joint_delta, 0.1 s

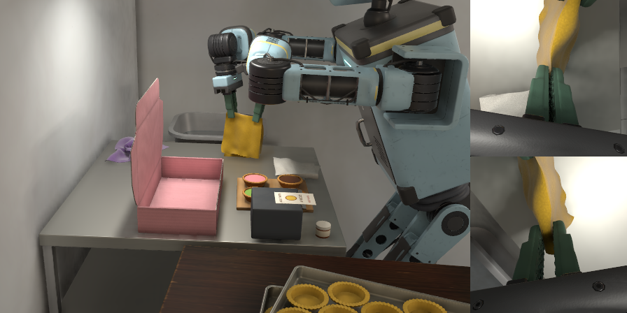R joints 110 33 -81 97 99 -98 -91, 476 -130 136, -17 7 -98, 40 92 0, 12. L joints 114 1 -86 102 80 -92 76, 401 -93 135, 18 -7 -98, -40 -92 -1, 3. Torso joints 433. Base. Camera 460 1450 580, 0 -94 -35, -100 -1 3

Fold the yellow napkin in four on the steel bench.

R496532506538502512585491 L497509505509507511421497 B500500500
